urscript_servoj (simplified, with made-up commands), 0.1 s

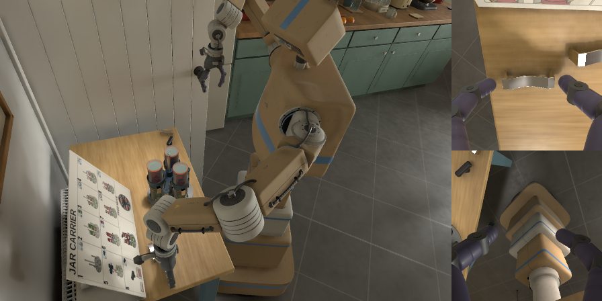R joints 136 29 -110 128 -67 33 -33, 296 -200 286, 0 0 -100, -75 -66 0, 64, tips 0 -41 146, 0 40 147. L joints 94 58 -123 82 -60 5 -129, 376 481 35, 0 0 -100, 43 -90 0, 69, tips 0 43 146, 0 -42 147. Torso joints 533. Base. Camera 272 860 955, -5 -71 -70, -99 -3 10
right: servoj([2.3801, 0.5034, -1.9254, 2.2369, -1.1757, 0.5687, -0.5740])
right: rq_move(125)
right: set_thumb([0.000, -0.041, 0.146])
right: set_index([0.000, 0.040, 0.147])
left: servoj([1.6353, 1.0095, -2.1489, 1.4363, -1.0401, 0.0945, -2.2527])
left: rq_move(115)
left: set_thumb([0.000, 0.043, 0.146])
left: set_index([0.000, -0.042, 0.147])
set_torso([0.533])
set_base([0.000, 0.000, 0.0000])

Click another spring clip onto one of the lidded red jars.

left: servoj([1.6087, 1.0036, -2.1493, 1.4253, -1.0141, 0.0883, -2.2542])
left: rq_move(114)
left: set_thumb([0.000, 0.044, 0.146])
left: set_index([0.000, -0.043, 0.147])
set_base([0.000, 0.000, -0.0001])
